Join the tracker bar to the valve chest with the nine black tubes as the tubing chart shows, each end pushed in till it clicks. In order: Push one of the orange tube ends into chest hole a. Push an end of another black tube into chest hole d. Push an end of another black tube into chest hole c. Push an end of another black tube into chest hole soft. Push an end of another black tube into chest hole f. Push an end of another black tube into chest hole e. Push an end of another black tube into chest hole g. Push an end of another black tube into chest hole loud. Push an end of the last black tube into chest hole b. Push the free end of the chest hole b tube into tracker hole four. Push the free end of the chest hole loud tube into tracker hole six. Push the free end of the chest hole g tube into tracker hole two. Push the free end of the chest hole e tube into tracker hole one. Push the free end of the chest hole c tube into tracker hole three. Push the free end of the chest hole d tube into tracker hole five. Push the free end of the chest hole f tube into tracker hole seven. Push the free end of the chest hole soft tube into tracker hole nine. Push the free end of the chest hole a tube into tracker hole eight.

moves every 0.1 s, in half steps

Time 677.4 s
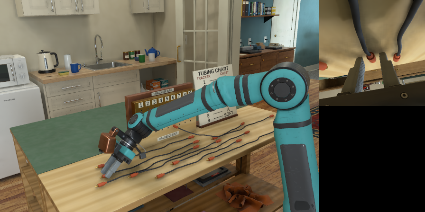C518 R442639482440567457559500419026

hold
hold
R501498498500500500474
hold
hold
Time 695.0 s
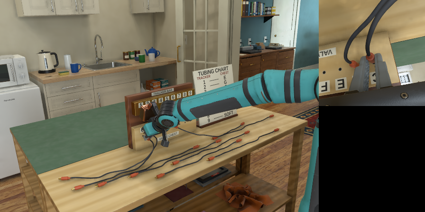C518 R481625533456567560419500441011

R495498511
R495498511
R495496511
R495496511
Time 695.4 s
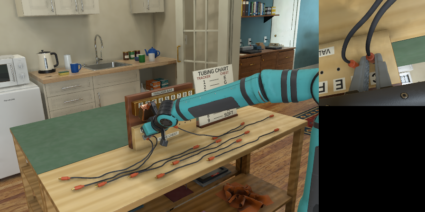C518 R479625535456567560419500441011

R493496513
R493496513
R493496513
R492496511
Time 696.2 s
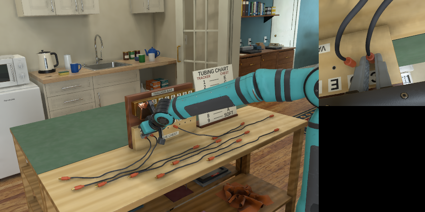C518 R477625538457567560419500441011

R500498503
R503498500
hold
hold
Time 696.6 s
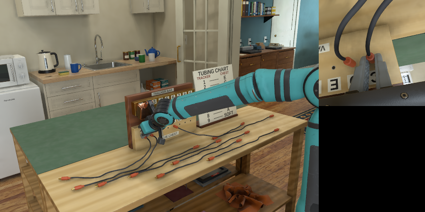C518 R477625539457567560419500441011

R503498500502500501515
hold
hold
hold
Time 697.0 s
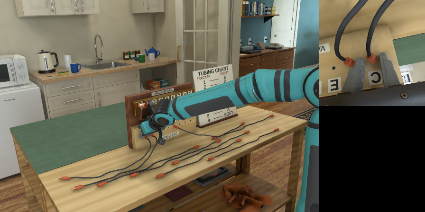C518 R477625539456567560419500441026

R502494497
R509486491500498500500
R516472485500496500500
R531448478500488500500
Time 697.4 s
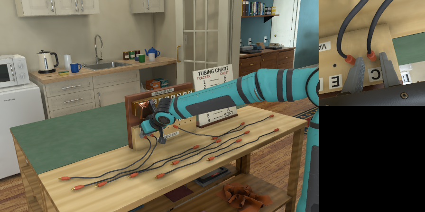C518 R478623538456567560420500440026

R548424476500478500500
R563410483500468500500
R574404490500462500500
R579406501500460500500
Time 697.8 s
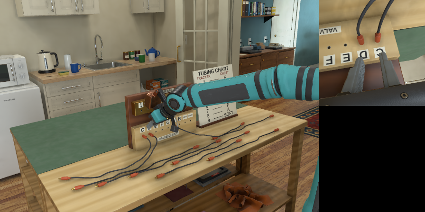C518 R486612535448567553428500430026

R584412509500456500500
R589418516500454500500
R595426520500452500500
R604436528500450500500
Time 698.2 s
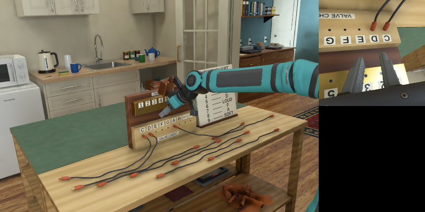C518 R501599538437568537449500414026

R616442533501446502500
R625454541501442502500
R634470546501438502500
R639490553501436502500
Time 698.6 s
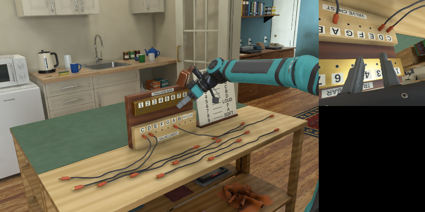C518 R520592544428567517477500403026

R647512557500432500500
R652534559500430500500
R653558559498428498500
R646580557498430498500
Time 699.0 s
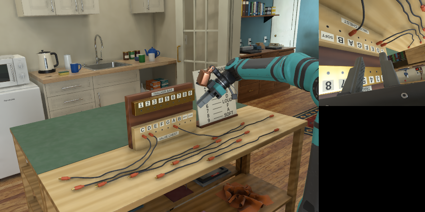C518 R542597553426567490514501401026

R636604554498430498500
R621618547498434498500
R601628539499440498500
R577624527498450499500
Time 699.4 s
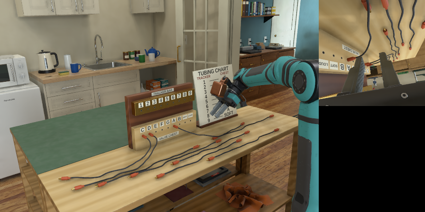C518 R560614561433567467546501411026

R551608518498460499500
R532582509497472496500
R517552503
R509526501499492497500
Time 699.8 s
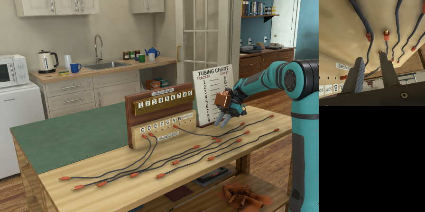C518 R565626563439567457558500419026

hold
hold
R501500498
hold
hold
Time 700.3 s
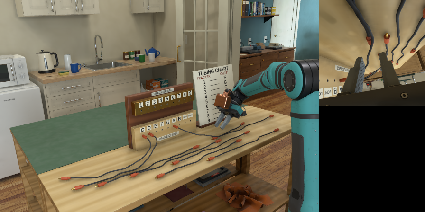C518 R566628563440567456559500420026

R517494510500506500500
R533490522500514500500
R551486535500528500500
R562484541500544500500
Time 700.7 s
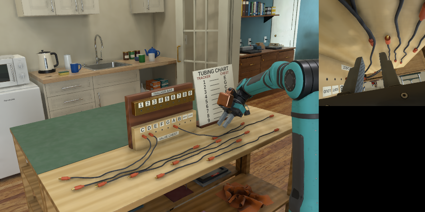C518 R570627566437567461553500415026

R568484546500558500500
R572484548500566500500
R572486549500570500500
R571486550502572501500
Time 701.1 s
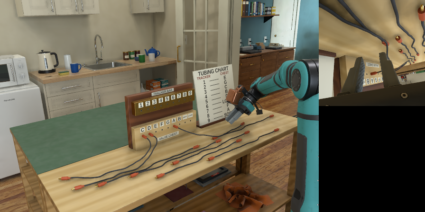C518 R579625573428567480526499403026

R568488547502572501500
R567488548502574498500
R565488547502574498500
R563490544502574498500
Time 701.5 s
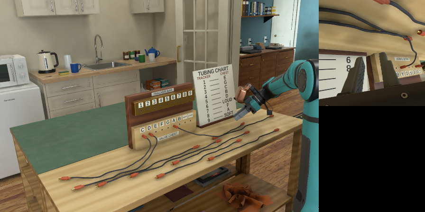C518 R591623581427567513483500402026

R564490544502574500500
R563492543502574500500
R563492542502574499500
R561492543502572499500
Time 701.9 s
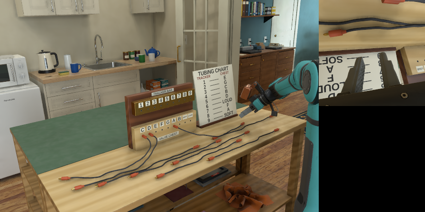C518 R600623588437567539447500415026

R560492542502572499500
R561490542502574499500
R561492540502574499500
R560492542501574499500
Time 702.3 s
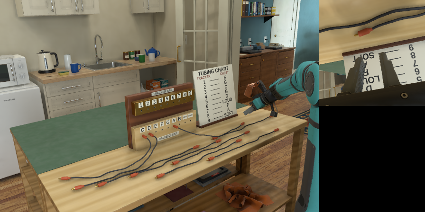C518 R610622595457567560419499442026

R559494542501574498500
R559494541501572498500
R559494539503570499500
R556492537503566499500
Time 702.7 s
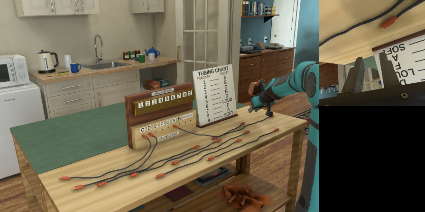C518 R619622601482568571403500476026

R552494536502562499500
R548494536502558498500
R546494536502556498500
R547494536502556498500
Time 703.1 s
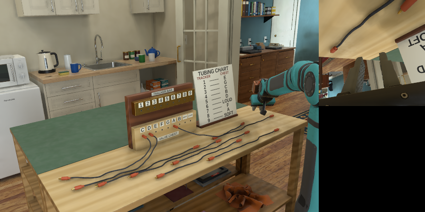C518 R626621607505568573400500507026

R549496534502556500500
R550496537502558500500
R558498540502562500500
R564500545501568498500
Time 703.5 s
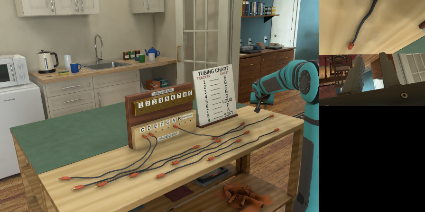C518 R634621613527568569407499537026

R570502550501572497500
R571508549501572497500
R568514546501568497500
R559520539500560497500
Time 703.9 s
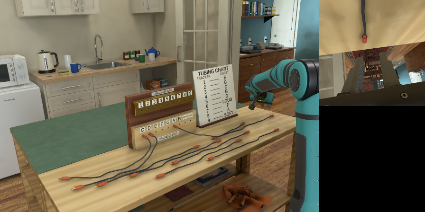C518 R645623620550568554427500568026

R544526530500548497500
R528528520500534497500
R515522510
hold
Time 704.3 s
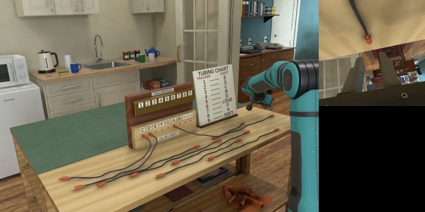C518 R649627624560567544440500580026

hold
hold
R501500498
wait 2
R515526506
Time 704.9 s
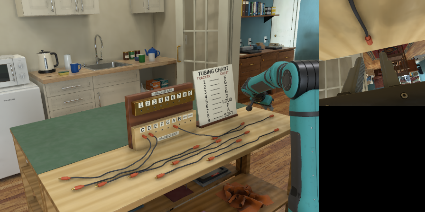C518 R650628624560567544441500580026

R528550516502502501500
R536564522
R535558520
R525538513
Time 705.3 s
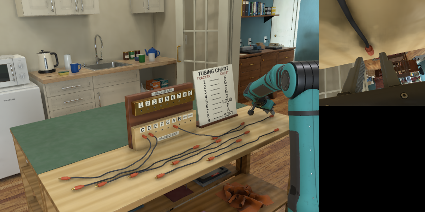C518 R654636627560567544441500581026

R515524506
R506510502
hold
hold
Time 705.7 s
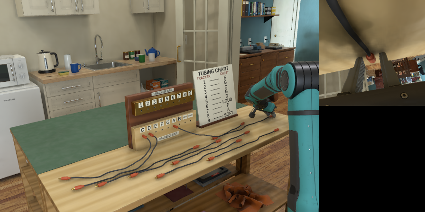C518 R656639627560567544441500581026

hold
R501498498500500500474
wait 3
R501496498
R502492497
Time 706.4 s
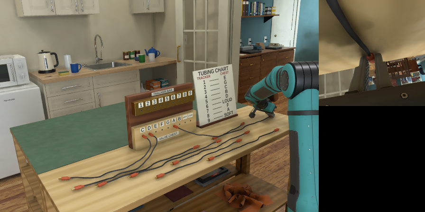C518 R656639627560567544441500581012

R502476497
R504452495
R498420499500492500500
R489388505501480498500
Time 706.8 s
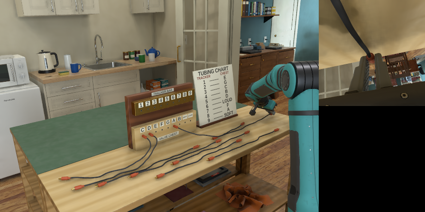C518 R656634627560567544441500581012

R477362515502466497500
R462340523504452498500
R450330528505442497500
R443326531506434497500
